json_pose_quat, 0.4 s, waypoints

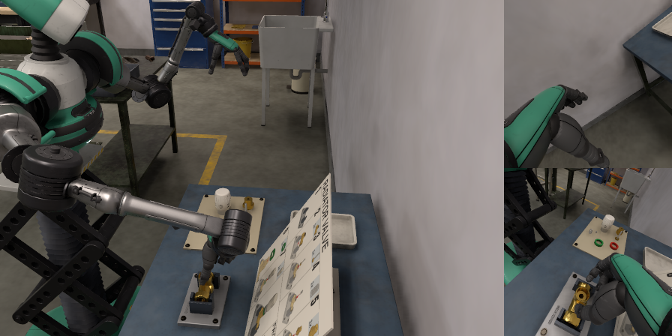R 485 -323 85, -32 -2 -95, -6 100 0, 27, tips 15 18 125, 15 75 126, 7 44 74, -10 40 66, -21 39 59. L 420 423 299, 0 0 -100, -100 0 0, 96, tips 15 12 123, 21 -106 124, 4 -106 125, -13 -107 122, -28 -104 102. Base. Camera 666 -1027 726, -10 87 -48, 99 11 0
{"right": {"position": [0.485, -0.323, 0.085], "rotation": [0.162, 0.030, -0.986, 0.007], "gripper": 0.027, "thumb": [0.015, 0.018, 0.125], "index": [0.015, 0.075, 0.126], "middle": [0.007, 0.044, 0.074], "ring": [-0.010, 0.040, 0.066], "little": [-0.021, 0.039, 0.059]}, "left": {"position": [0.420, 0.423, 0.299], "rotation": [0.000, 0.707, -0.707, 0.000], "gripper": 0.096, "thumb": [0.015, 0.012, 0.123], "index": [0.021, -0.106, 0.124], "middle": [0.004, -0.106, 0.125], "ring": [-0.013, -0.107, 0.122], "little": [-0.028, -0.104, 0.102]}, "base": [0.000, 0.000, 0.000]}

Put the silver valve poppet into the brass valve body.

{"right": {"position": [0.489, -0.295, 0.105], "rotation": [0.144, 0.203, -0.968, 0.032], "gripper": 0.013, "thumb": [0.015, 0.026, 0.124], "index": [0.015, 0.067, 0.125]}, "left": {"position": [0.420, 0.424, 0.299]}}
